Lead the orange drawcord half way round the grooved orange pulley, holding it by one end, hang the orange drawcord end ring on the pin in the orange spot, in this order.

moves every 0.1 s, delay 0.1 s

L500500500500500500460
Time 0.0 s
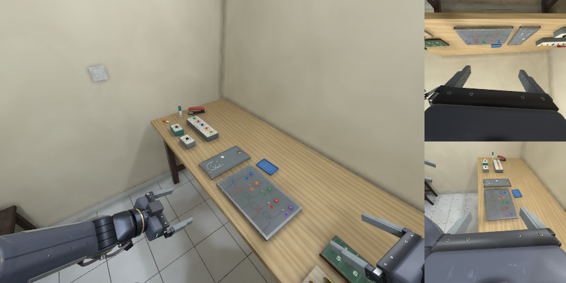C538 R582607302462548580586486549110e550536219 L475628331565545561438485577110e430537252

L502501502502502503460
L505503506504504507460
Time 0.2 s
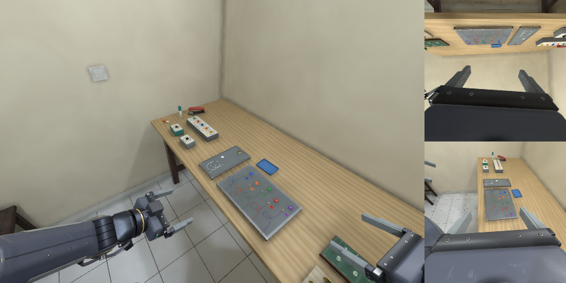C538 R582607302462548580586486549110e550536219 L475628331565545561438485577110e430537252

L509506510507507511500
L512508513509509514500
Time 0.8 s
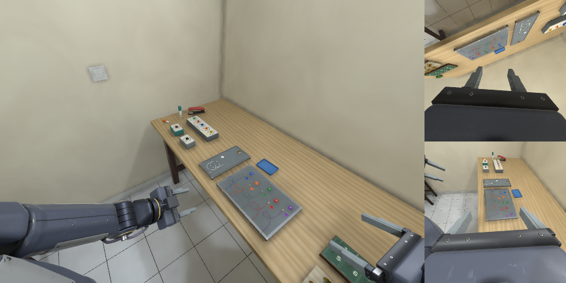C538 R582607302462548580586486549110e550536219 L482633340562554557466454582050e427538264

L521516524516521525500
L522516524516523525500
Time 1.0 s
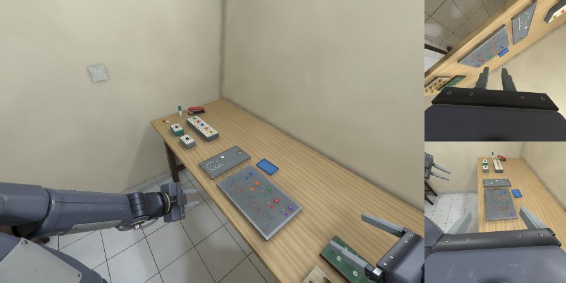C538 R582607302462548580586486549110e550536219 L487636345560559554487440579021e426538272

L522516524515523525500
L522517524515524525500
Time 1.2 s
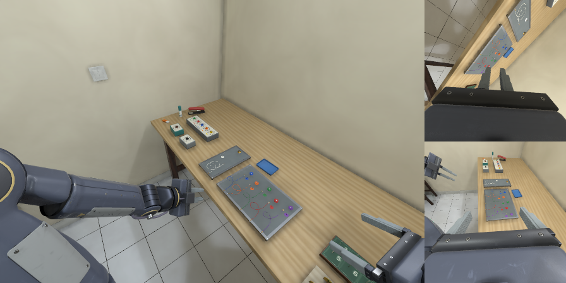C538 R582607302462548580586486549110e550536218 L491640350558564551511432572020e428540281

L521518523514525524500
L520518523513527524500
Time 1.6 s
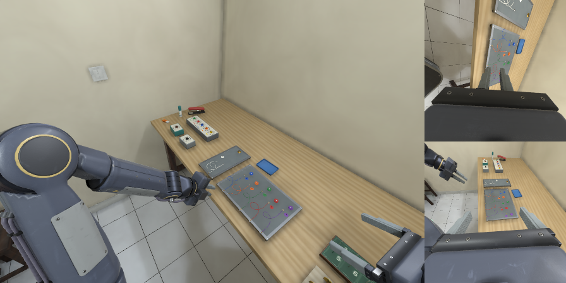C538 R582607302462548580586486549110e550536218 L500648360551574544557432546020e433544297

L510509512507514511500e481524527
L509507511506513510500e487521523
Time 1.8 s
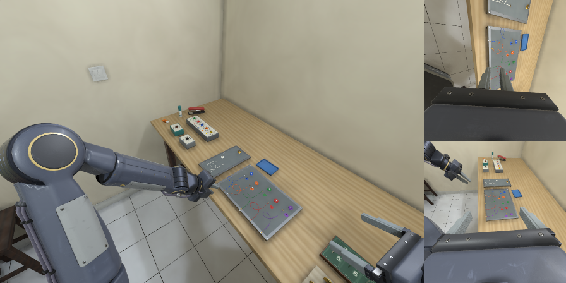C538 R582607302462548579586486549110e550536218 L502650363549576542568436535020e430549304

L511510512506516512500
L515515516508523515500
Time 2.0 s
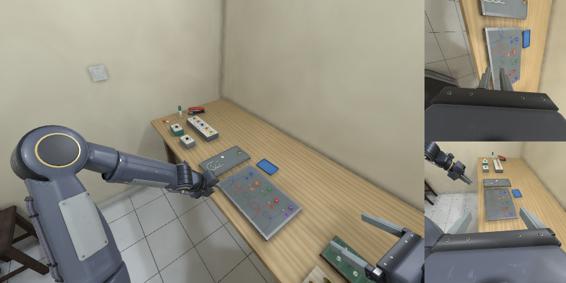C538 R582607302462548579586486549110e550536218 L504652366547578541576440526020e427553309

L518520520510528518500
L519522522510531520500
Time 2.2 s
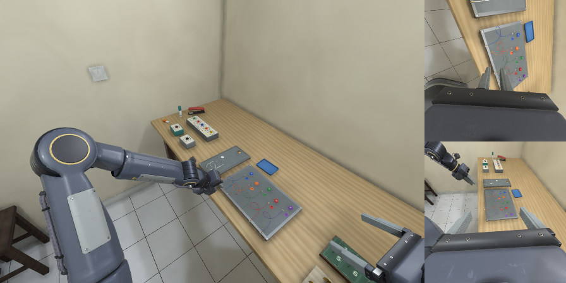C538 R582607302462548580586486549110e550536219 L508656369545581537586449508020e426559315

L519522521509531519500
L518523520509532518500
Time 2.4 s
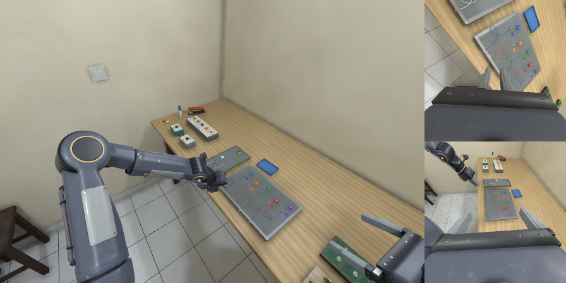C538 R582607302462548579586486549110e550536218 L511660374541585533591461486020e428567323

L516524518508531517500
L514522515507528514500
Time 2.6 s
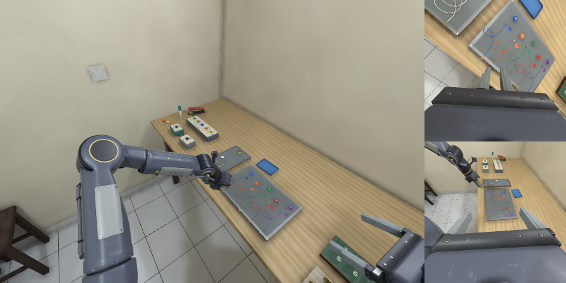C538 R582607302462548579586486549110e550536218 L515666378537588529589474463020e431575330

L512522513506527513500
L510519511505524511500
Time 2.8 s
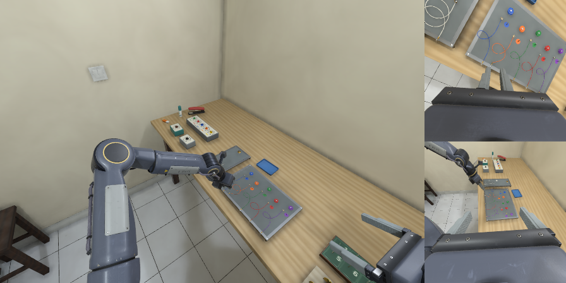C538 R582607302462548579586486549110e550536218 L518671381534590526582485445020e434581335

L508517509504520509500
L506515507503517507500
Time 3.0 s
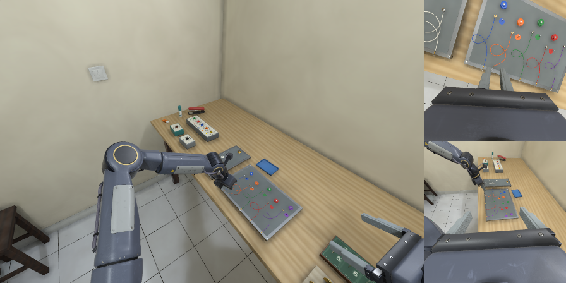C538 R582607302462548579586486549110e550536218 L520674384531592523573492432020e437587338

L504513505502514506500
L503509503501510504500
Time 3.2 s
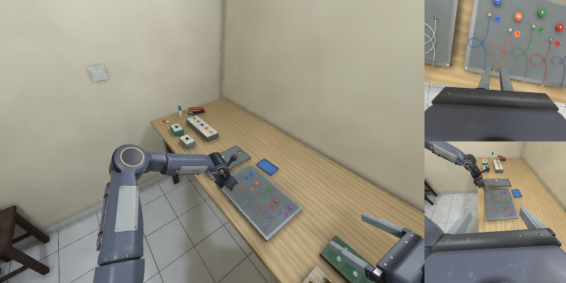C538 R582607302462548579586486549110e550536218 L521678385529593521565497424020e440591340

L502506501501507503500
hold
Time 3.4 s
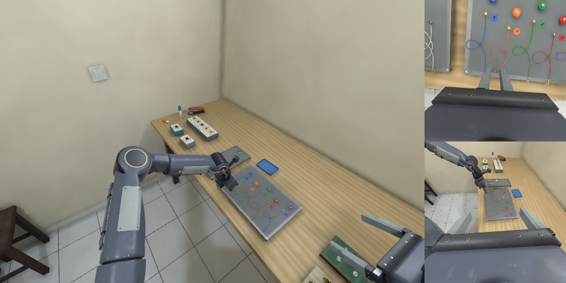C538 R582607302462548579586486549110e550536218 L522680386528594520560499420020e441593341

hold
hold
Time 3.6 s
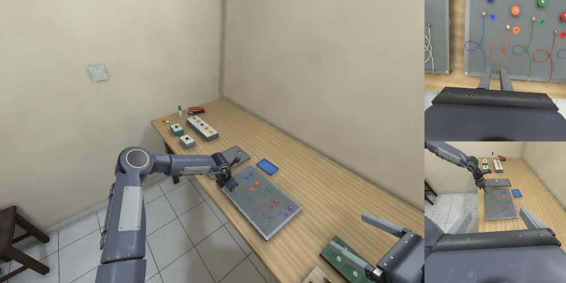C538 R582607302462548579586486549110e550536218 L522680386527594520558500419020e442594341

hold
hold
L499498499
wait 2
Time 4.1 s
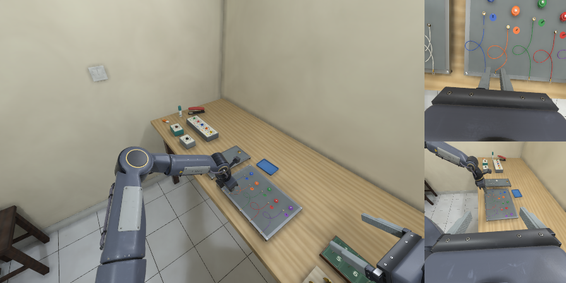C538 R582607302462548579586486549110e550536218 L522680386527594520558500419020e442594341

hold
L501510498500500499491
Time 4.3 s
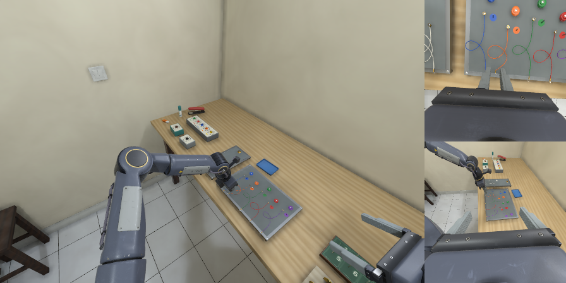C538 R582607302462548579586486549110e550536218 L522680386527594520558500419020e442594341

L503519498
L502520498
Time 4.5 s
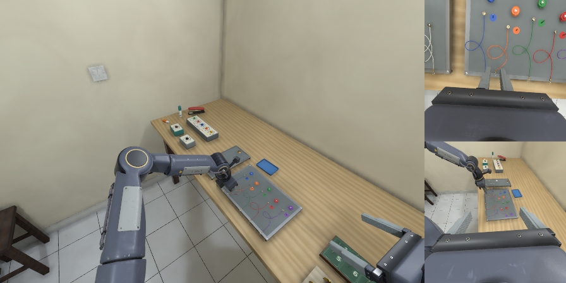C538 R582607302462548579586486549110e550536218 L522681386528594520558500419020e442594341

L500514499
L499509499
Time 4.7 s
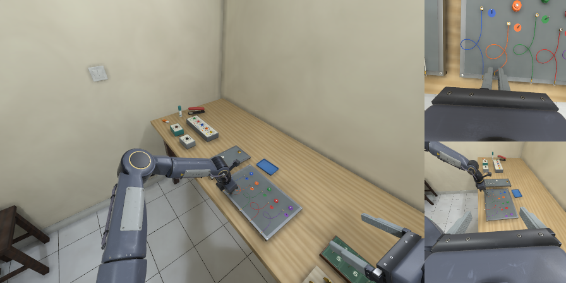C538 R582607302462548579586486549110e550536218 L523686385528594519558499419011e443597342

L499506499
L500503499
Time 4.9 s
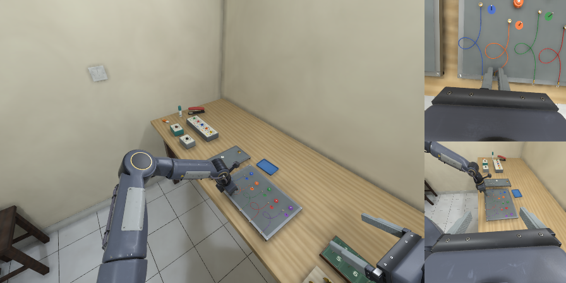C538 R582607302462548579586486549110e550536218 L522688385528594520558500419011e443598342

hold
hold
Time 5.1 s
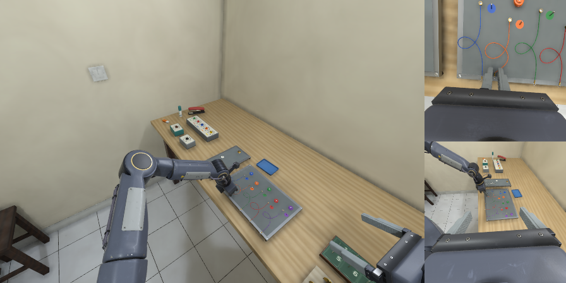C538 R582607302462548580586486549110e550536218 L523688385528594520558500419011e443598343

L500501499500500500489
hold
hold
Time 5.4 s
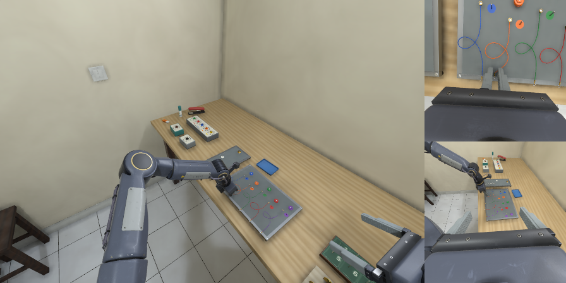C538 R582607302462548579586486549110e550536218 L522688385528594520558500419010e443598343

hold
L500500499
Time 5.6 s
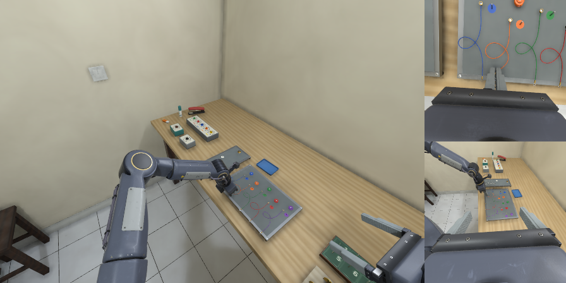C538 R582607302462548579586486549110e550536218 L522688385528594520558500419001e443598343

L500497499
L500495499
hold
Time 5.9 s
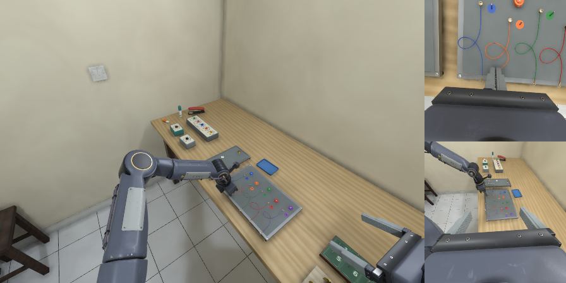C538 R582607302462548579586486549110e550536218 L522688385528594520558500419001e443598342

hold
hold
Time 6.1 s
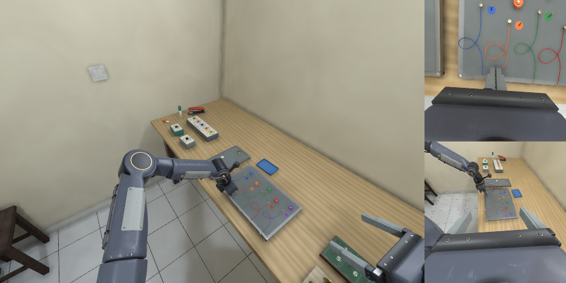C538 R582607302462548579586486549110e550536218 L523687385528594520558500419001e443598342

L506494504501498500500
L513489509501495500500
L524487516501492499500
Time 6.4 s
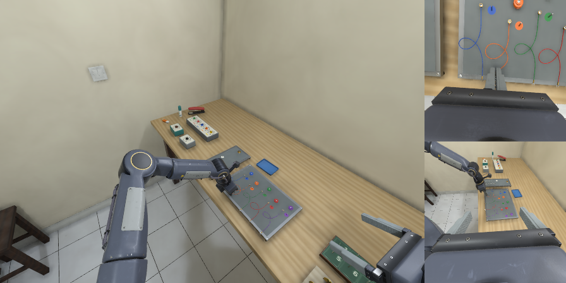C538 R582607302462548579586486549110e550536218 L523687386528594520559500419001e444598342

L532489522502489498500
L539494525502487498500
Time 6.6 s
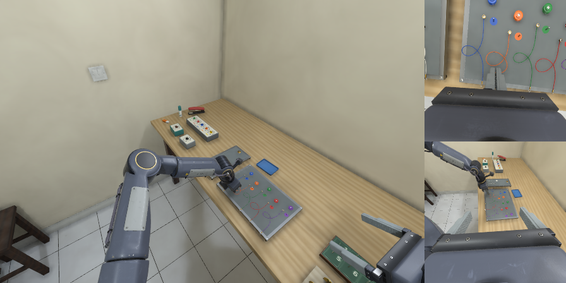C538 R582607302462548579586486549110e550536218 L528684389527594522563500422001e448597343

L541499526503486498500
L543502527503485498500
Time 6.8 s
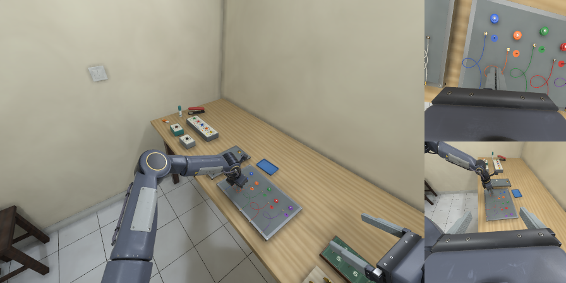C538 R582607302462548579586486549110e550536218 L535683394526593526570500428001e456599343

L541503528503485498500
L540503527503487498500
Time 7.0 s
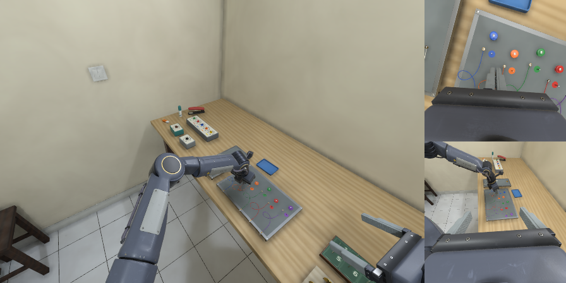C538 R582607302462548579586486549110e550536218 L544683400525592530577500436001e467603343

L537503523504489498500
L533502512503493499500
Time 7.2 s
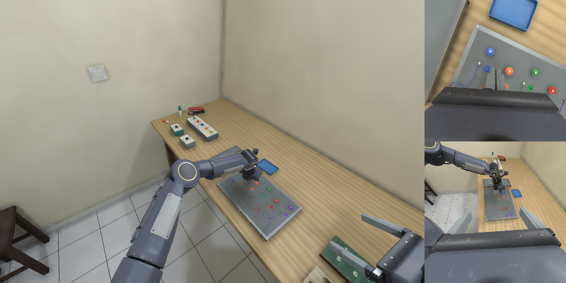C538 R582607302462548580586486549110e550536218 L552684406523592533583500444001e478609341

L529501501502497499500
L523500490
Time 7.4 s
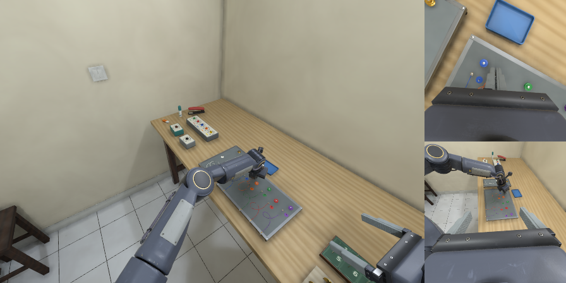C538 R582607302462548579586486549110e550536218 L560685409521591536586500449001e489614338

L518501482
L509501476501501500500
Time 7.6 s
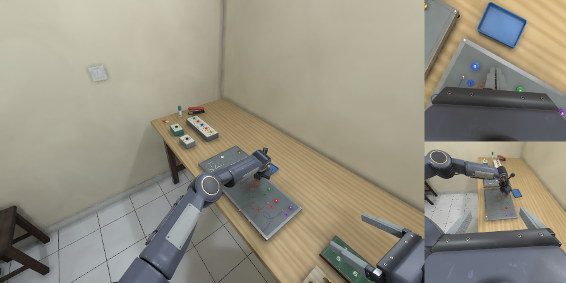C538 R582607302462548579586486549110e549536218 L565685408522590537586500449001e494616336

L499499474500502500500
L485499472499503500500e474472511
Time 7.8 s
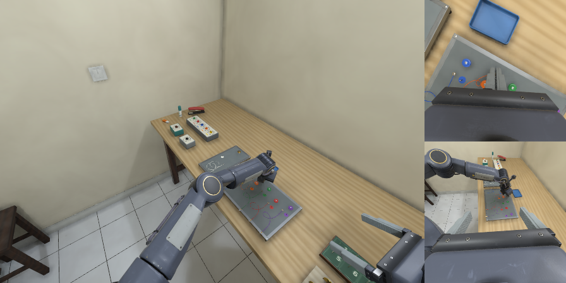C538 R582608302462548579586486549110e550536218 L567686403522590538586501449001e493614336

L474499472497504501500
L464500470497505502500
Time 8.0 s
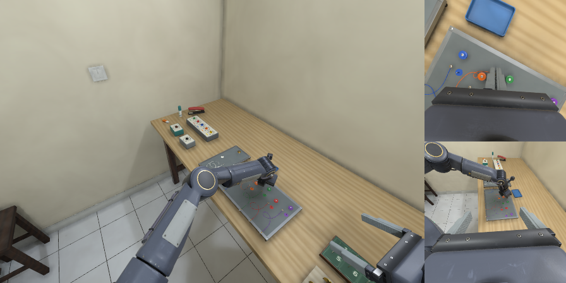C538 R582608302462548579586486549110e550536218 L566686398522590537585501447001e488609338

L458499470497506502500
L456499471497506502500
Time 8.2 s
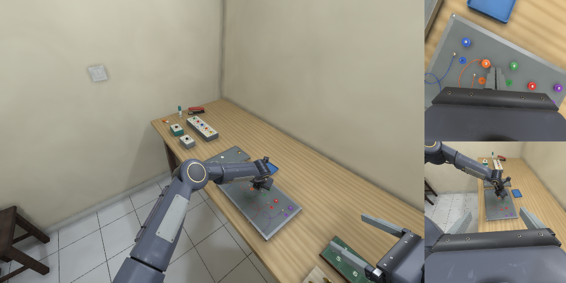C538 R582608302462548579586486549110e550536218 L559686392523591534583500444001e480602340

L456499471497506502500
L456499471497505502500
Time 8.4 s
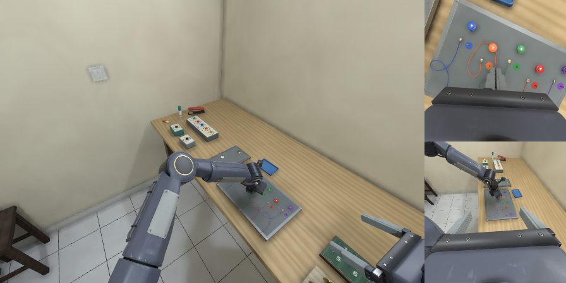C538 R582608302462548579586486549110e550536218 L550686386523592532581501441001e471597341

L455498472497505502500
L461499476497505502500
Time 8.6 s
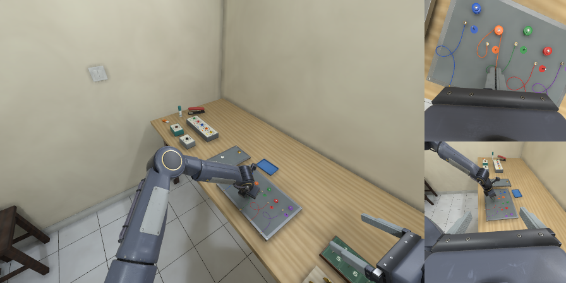C538 R582608302462548579586486549110e550536218 L541686380523593530578501438001e463592341

L467499479498505502500
L475499484499504501500
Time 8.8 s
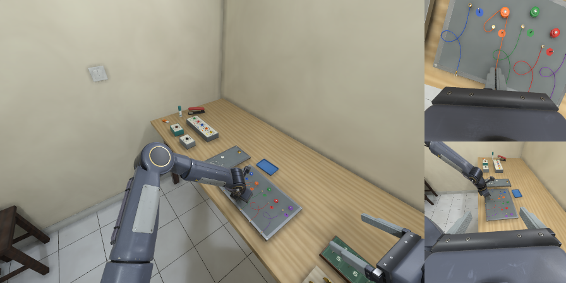C538 R582608302462548579586486549110e550536218 L533686375523594527576500435001e457588340

L483499491
L492497500
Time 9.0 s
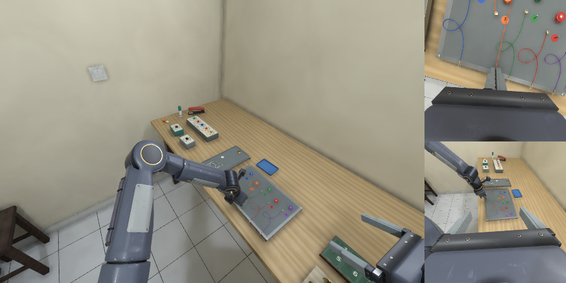C538 R582608302462548579586486549110e550536218 L527685371523594526574501433001e452586339

L497494508
L501490518
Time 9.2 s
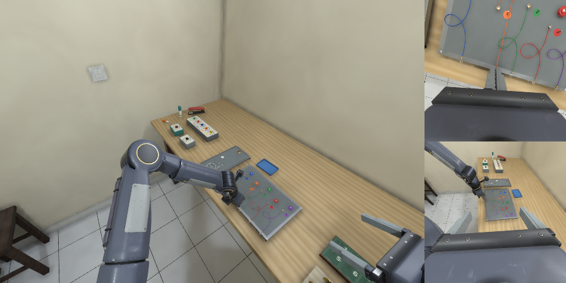C538 R582608302462548579586486549110e550536218 L525685371523594525574500433001e450585339

L505488526
L511489532
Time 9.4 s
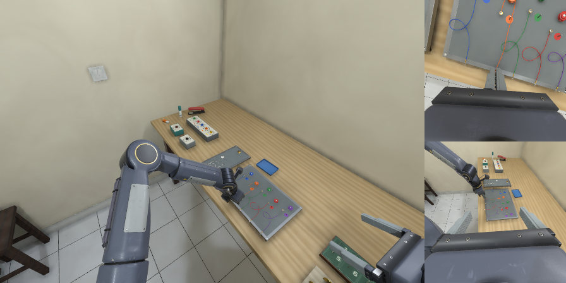C538 R582608302462548579586486549110e550536218 L526683374523594525574500433001e450586339

L516493534
L523498532
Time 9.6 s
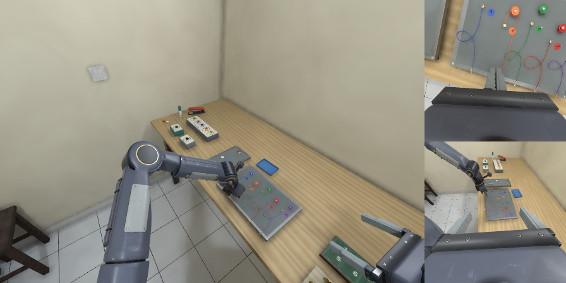C538 R582608302462548579586486549110e550536218 L527681381523594525574500433001e451588340

L527501529
L531503524501500499500
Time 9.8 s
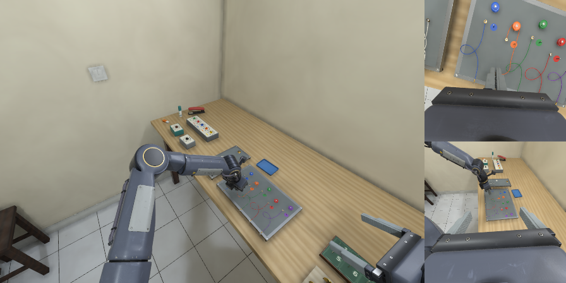C538 R582608302462548579586486549110e550536218 L532681388523594525574500433001e455593342

L534504519
L535506511
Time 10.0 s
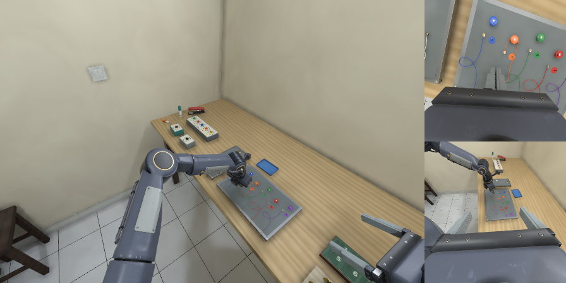C538 R582608302462548579586486549110e550536218 L538682393523594525574500433001e461597343

L533505503
L526504496
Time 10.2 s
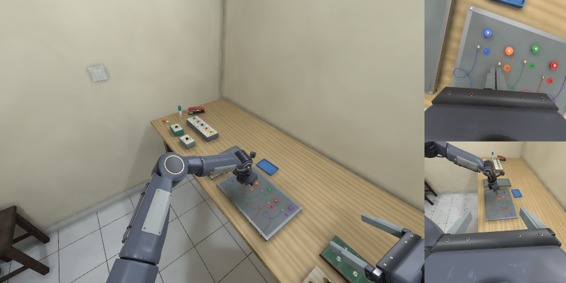C538 R582608302462548579586486549110e550536218 L545683396523594525574500433001e468602343

L518502494
L508501495501500500500
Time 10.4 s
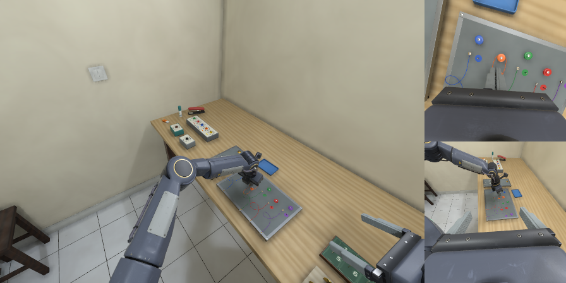C538 R582608302462548579586486549110e550536218 L551684395523594525574500433001e474604342

L502500498
R499499499
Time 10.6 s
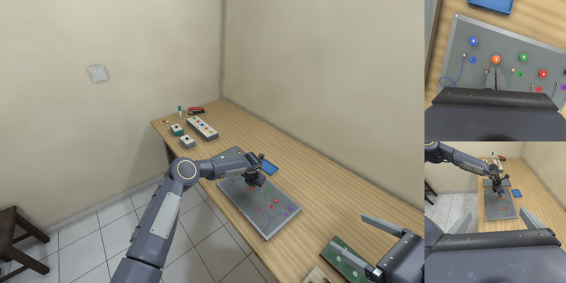C538 R582608302462548579586486549110e550536218 L554684395523594526574500433001e476605342

hold
hold
